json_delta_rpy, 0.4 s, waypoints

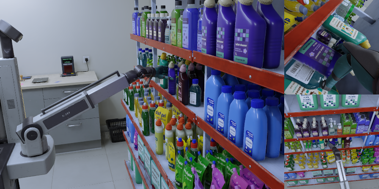R 917 122 440, 92 -34 -21, 34 94 0, 93, tips 15 -16 118, 21 110 115, 4 112 119, -12 112 116, -29 108 94. Base. Camera 328 -1575 832, 21 94 -27, 97 -23 -4

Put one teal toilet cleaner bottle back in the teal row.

{"arm": {"position": {"x": -60.0, "y": 56.8, "z": 40.5}, "rotation": {"roll": -0.2, "pitch": -0.1, "yaw": 5.7}, "thumb": {"thumb_x": 0.0, "thumb_y": -1.2, "thumb_z": -0.4}, "index": {"index_x": 0.0, "index_y": 0.8, "index_z": 0.1}, "middle": {"middle_x": 0.2, "middle_y": -0.6, "middle_z": 0.0}, "ring": {"ring_x": 0.0, "ring_y": 0.3, "ring_z": -0.3}, "little": {"little_x": 0.0, "little_y": 0.2, "little_z": 0.4}}, "base": {"forward": -0.1, "left": 0.1, "turn_left": 0.0}}
